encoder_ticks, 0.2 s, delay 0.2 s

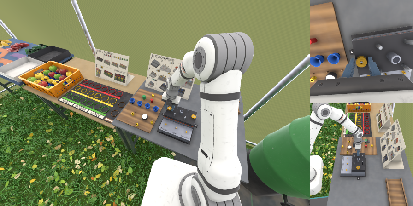R joints -27 31 114 0 36 -143, 492 216 104, 0 0 -100, -18 -98 0, 36. Torso joints 530. Base. Camera -3 173 737, 62 19 -76, 29 -96 0
1746,2395,3341,2047,2456,421,36,530,0,0,2048

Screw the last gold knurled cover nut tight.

1746,2395,3342,2047,2454,389,0,530,0,0,2048
